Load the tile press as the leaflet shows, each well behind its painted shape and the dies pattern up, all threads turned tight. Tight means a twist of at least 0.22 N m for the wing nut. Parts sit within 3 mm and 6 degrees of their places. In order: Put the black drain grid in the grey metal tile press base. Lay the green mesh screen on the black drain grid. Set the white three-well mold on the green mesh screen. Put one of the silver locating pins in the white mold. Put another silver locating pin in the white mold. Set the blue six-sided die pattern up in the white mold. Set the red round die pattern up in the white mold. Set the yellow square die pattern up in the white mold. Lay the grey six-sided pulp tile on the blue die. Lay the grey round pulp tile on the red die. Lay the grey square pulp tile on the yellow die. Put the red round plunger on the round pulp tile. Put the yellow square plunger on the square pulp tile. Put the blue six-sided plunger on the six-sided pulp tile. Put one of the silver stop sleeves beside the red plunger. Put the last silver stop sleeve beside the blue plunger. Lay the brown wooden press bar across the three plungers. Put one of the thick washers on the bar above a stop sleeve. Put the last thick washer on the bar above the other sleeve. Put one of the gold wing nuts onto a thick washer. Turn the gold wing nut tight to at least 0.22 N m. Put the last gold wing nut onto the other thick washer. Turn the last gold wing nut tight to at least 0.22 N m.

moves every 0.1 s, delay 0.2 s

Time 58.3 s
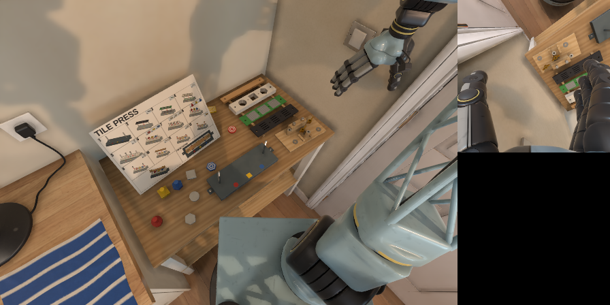C558 R610625396500600501400500501152t500408676i530590678m500590678r470590678e580504297 E501559

hold
R497500501500501500500t500503500i500497500m500497500r500497500
R493500504500502500500t500507500i500493500m500493500r500493500
R485509507500505500500t500510500i500490500m500490500r500490500
R478523511500508500500t500510499i500490499m500490499r500490499
R472536514500511500500t500509499i500490499m500490499r500490499
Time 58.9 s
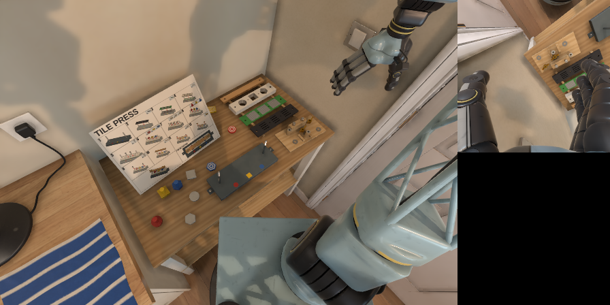C558 R607626398500600501400500504145t500414677i530583679m500583679r470583679e580504298 E501559

R468542516500514500500t500508500i500490500m500490500r500490500
R466542516500516500500t500507500i500489500m500489500r500489500
R465541516500517500500t500507500i500489500m500489500r500489500
R465541517501518500500t500507500i500489500m500489500r500489500
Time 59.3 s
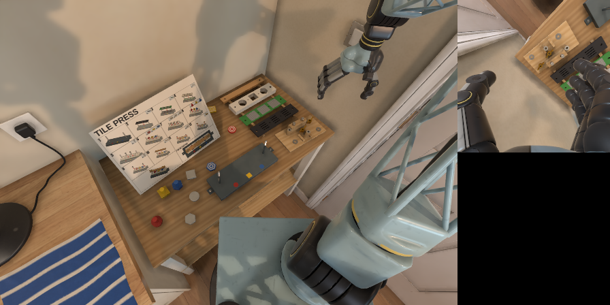C558 R597639403500600500402500520125t500423676i530572678m500572678r470572678e580507305 E501559

R465540518501519500500t500507499i500489500m500489500r500489500
R464539518501519500500t500508499i500488500m500488500r500488500
R463538518501519500500t500509500i500488500m500488500r500488500
R462538518501518500500t500510500i500488500m500488500r500488500
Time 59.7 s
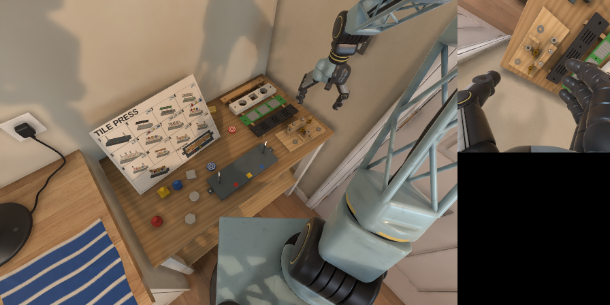C558 R583656410500600500411500545104t500431676i530558678m500558678r470558678e579512319 E501559

R462538518501518501500t500510500i500490500m500490500r500490500
R463538518501517501500t500510500i500495500m500495500r500495500
R464537518501515500500t500510500i500496500m500496500r500496500
R467534516501512500500t500510500i500498500m500498500r500498500
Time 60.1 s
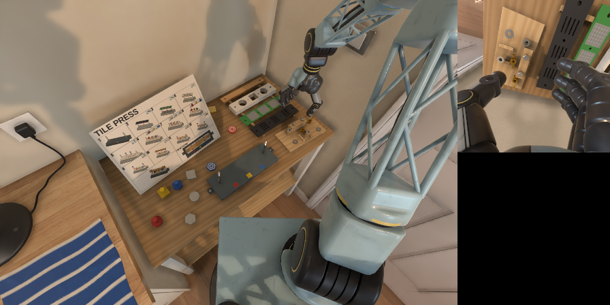C558 R567672417499600500425499566080t500442676i530545678m500545678r470545678e573520333 E501559

R473530513501510500500t500501500i500499500m500499500r500499500
R483524508501507500500t500505500i500496500m500496500r500496500
R490519504t500502500i500499500m500499500r500499500
R496512502501501500500t500505500
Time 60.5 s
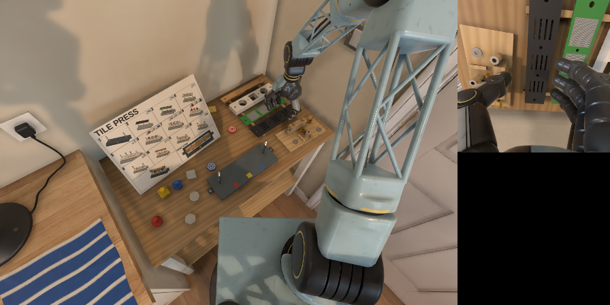C558 R555685423499600501438499578070t500449676i530543678m500543678r470543678e565528346 E501559

Rt500503500i500499500m500499500r500499500
Rt500509499i500496500m500496500r500496500
R500499500500500500500t500502500i500501500m500501500r500501500
R500500500t500501500
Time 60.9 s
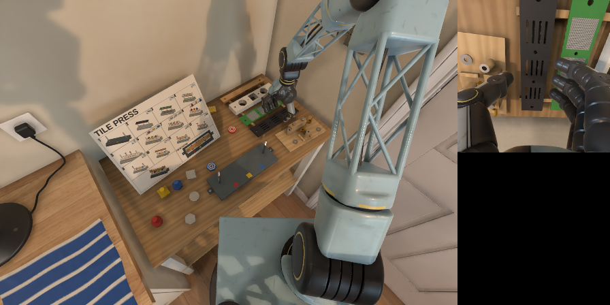C558 R553690423499600501439499579063t500454676i530541678m500541678r470541678e563531349 E501559

hold
R500502499
R499504499
R499506499
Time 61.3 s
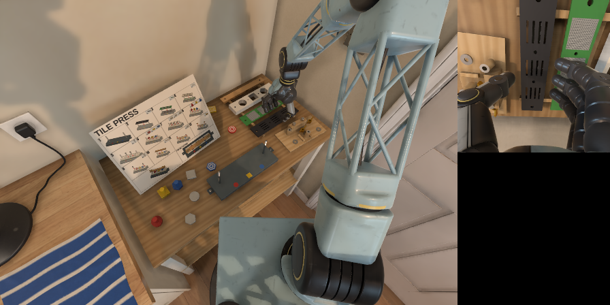C558 R553690423499600501439499579063t500456676i530542678m500542678r470542678e563531350 E501559

R499506500
R499506499500501501500
R499506499
R500506499
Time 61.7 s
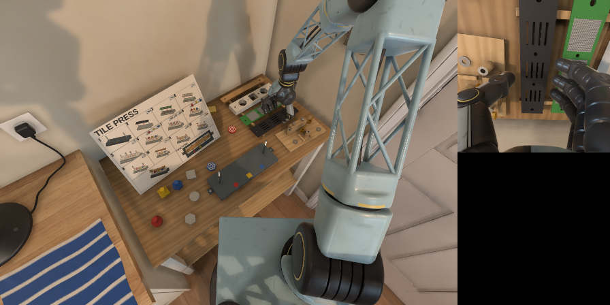C558 R552692423499600501439499579063t500456676i530542678m500542678r470542678e563532351 E501559

R500506500
R500506500
R500506500
R500506500
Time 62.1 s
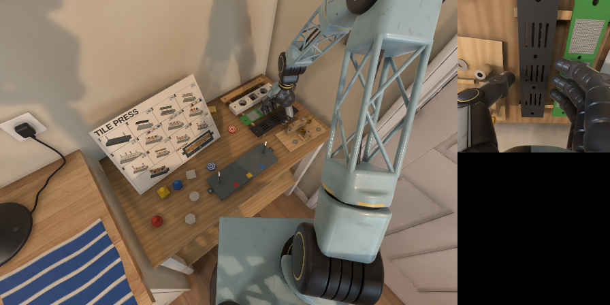C558 R552695423499600501440498580063t500456676i530542678m500542678r470542678e563534352 E501559

R500506500
R500506500
R500506500
R500506500
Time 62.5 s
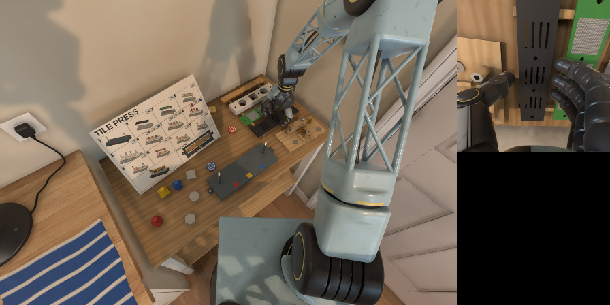C558 R552697423499600501440498580063t500456676i530542678m500542678r470542678e563535353 E501559

R500506500
R500506500
R500505500
hold
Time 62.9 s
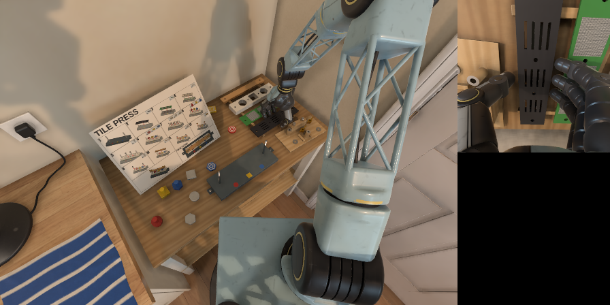C558 R552700423499600501440498580063t500456676i530542678m500542678r470542678e563537355 E501559

hold
Rt500501500
Rt500504500i500496500m500496500r500496500
Rt500505500i500495500m500495500r500495500
Rt500505500i500495500m500495500r500495500
Rt500505500i500495500m500495500r500495500
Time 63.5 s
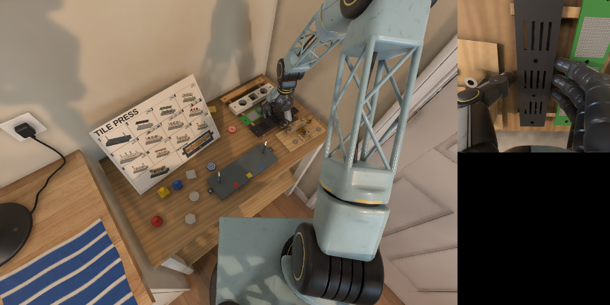C558 R552701423499600501440498580062t500456676i530542678m500542678r470542678e563537355 E501559

Rt500500499i500499500m500499500r500499500
Rt500508498i500497499m500497499r500496499
Rt500515496i500493498m500493498r500493498
Rt500521495i500490498m500490498r500490498
R499493500
R499481499i500490498m500490498r500490498
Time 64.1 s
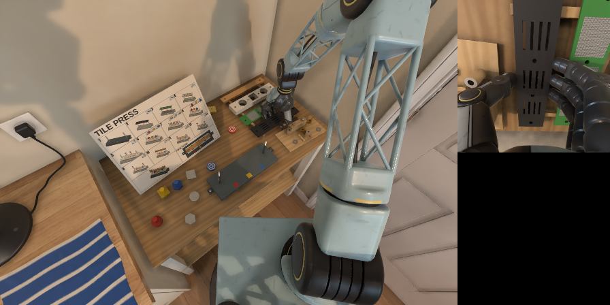C558 R552701423499600501440498580053t500461675i530537678m500537678r470537678e563538355 E501559

R498466497
R496454492
R491452485
R485455477
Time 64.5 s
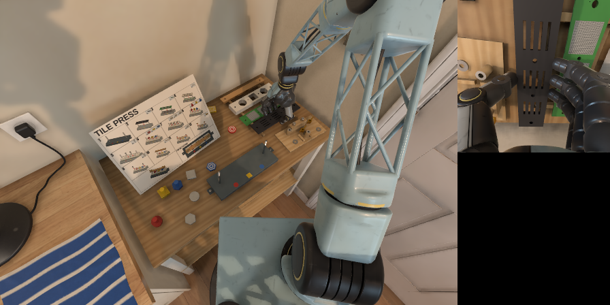C558 R552692422499600501440498580052t500461675i530537678m500537678r470537678e563533351 E501559

R479464469
R475472463
R473480458
R472485457499499500500
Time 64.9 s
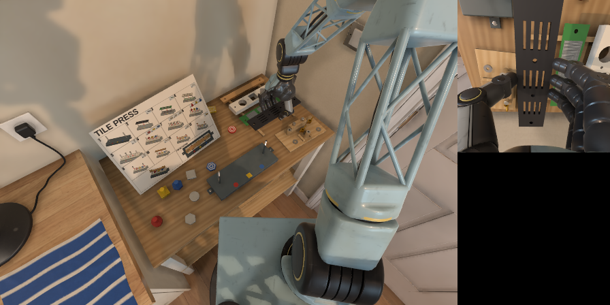C558 R545675412499600502440498580052t500461675i530537678m500537678r470537678e560520337 E501559

R472489456
R471492455
R471494455
R470496455
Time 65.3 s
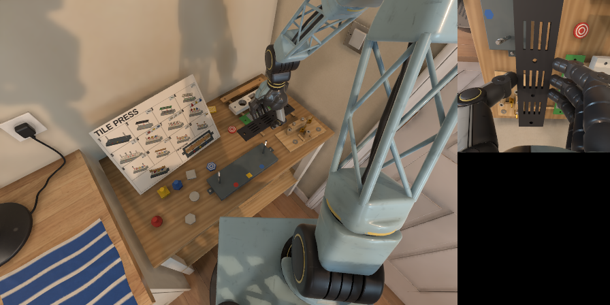C558 R534669394499600502439498579052t500461675i530537678m500537678r470537678e554511324 E501559

R471497455
R471498455
R472499455
R473500458
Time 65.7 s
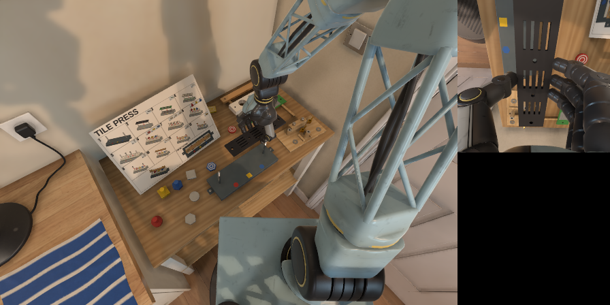C558 R522668376499600502439498579052t500461675i530537678m500537678r470537678e548506312 E501559

R478504466
R486509478
R493509490
R498505496
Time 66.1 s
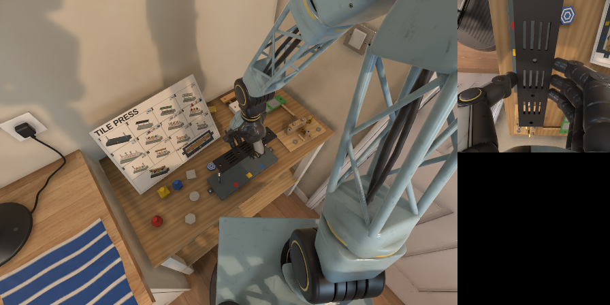C558 R512669360499600502439498579052t500461675i530537678m500537678r470537678e543503304 E501559

hold
hold
hold
R500508500500499500500
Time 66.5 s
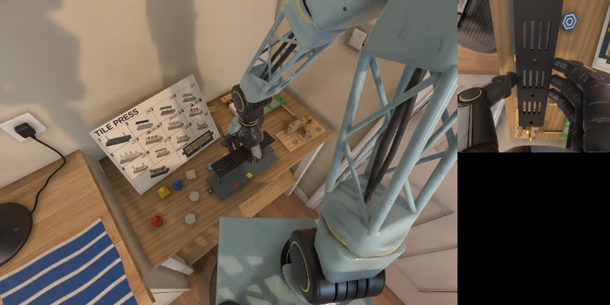C558 R512671358499600501439498579052t500461675i530537678m500537678r470537678e542503305 E501559

R501515500
R501514500
R501506501
R500500500
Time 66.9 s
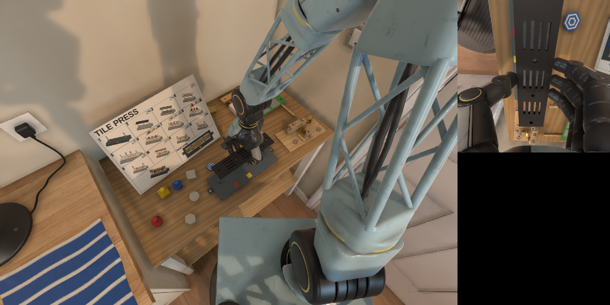C558 R512675358499600501439499579052t500461675i530537678m500537678r470537678e542504308 E501559

R498500500
R499500499
R501500497
R502499499
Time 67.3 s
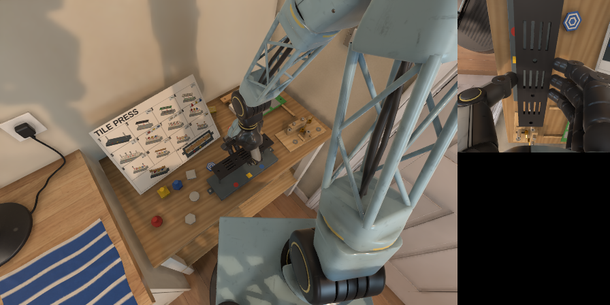C558 R512675358499600501439498579052t500461675i530537678m500537678r470537678e541505310 E501559

R502500502
R501501502
R499503500
hold
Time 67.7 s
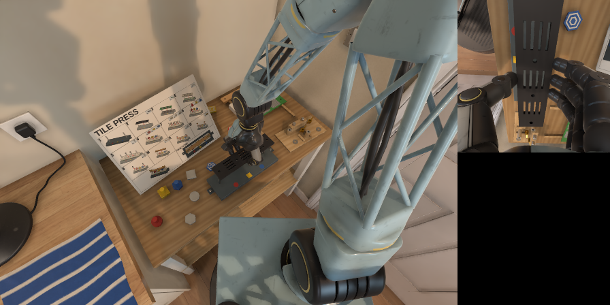C558 R512676358499600501439498579052t500461675i530537678m500537678r470537678e541505310 E501559

hold
hold
R500506500
R500513500
R500515500
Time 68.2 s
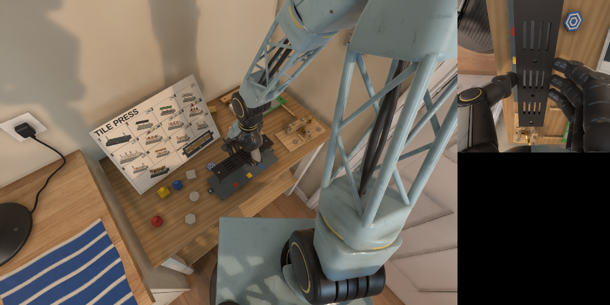C558 R512676358499600501438498579052t500461675i530537678m500537678r470537678e541505311 E501559

R500511500
R501506500
R501503501501500500500
R500501501
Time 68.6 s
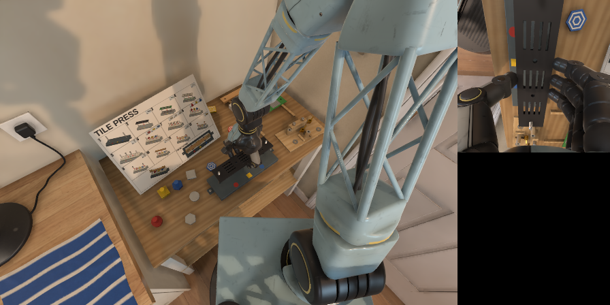C558 R512681358499600501439499579052t500461675i530537678m500537678r470537678e539508316 E501559

R498500500
R499500499
R500500498
R502500499
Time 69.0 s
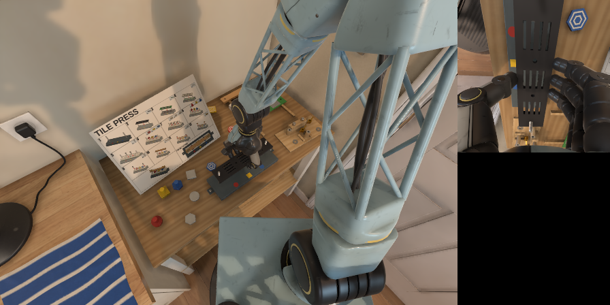C558 R512682358499600501439498579052t500461675i530537678m500537678r470537678e538508316 E501559

R502500501
R501501501
R499502500
hold
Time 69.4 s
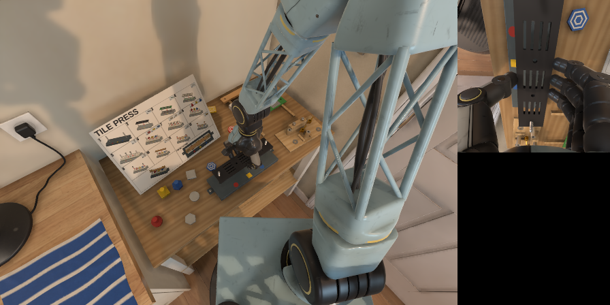C558 R512683358499600502439498579052t500461675i530537678m500537678r470537678e538508316 E501559

hold
hold
R500508500
R500516500
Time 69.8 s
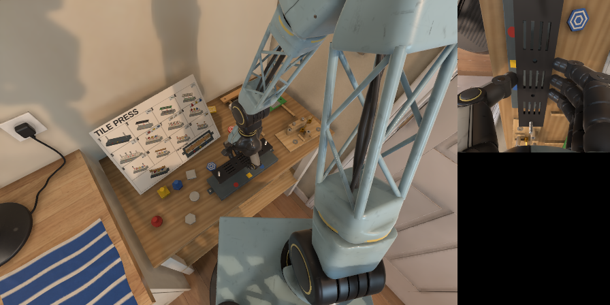C558 R512683358499600502439498579052t500461675i530537678m500537678r470537678e538508317 E501559

R500523500
R500523500
R500521500
R500517500
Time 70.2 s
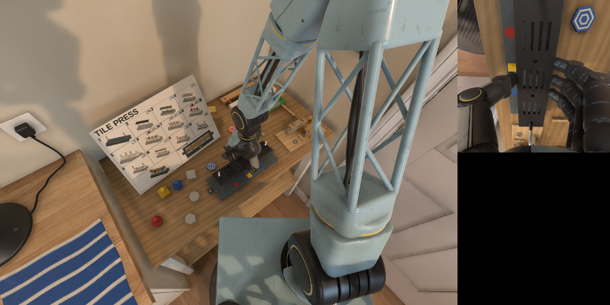C558 R512690358499600501439498579052t500461675i530537678m500537678r470537678e535512322 E501559

R501511500
R500506499
R500502500
hold
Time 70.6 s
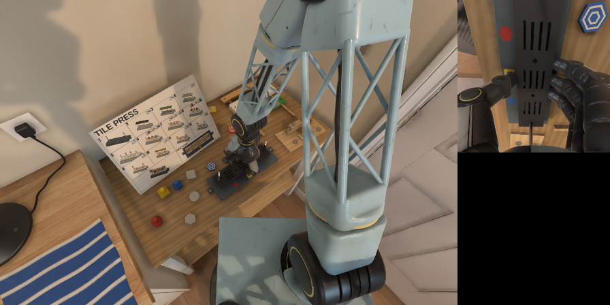C558 R512696358499600501439498579052t500461675i530537678m500537678r470537678e531516329 E501559

hold
Rt500510498i500495499m500495499r500495499
Rt500501500i500499500m500499500r500500501
Rt500499500i500501500m500501500r500501500
hold
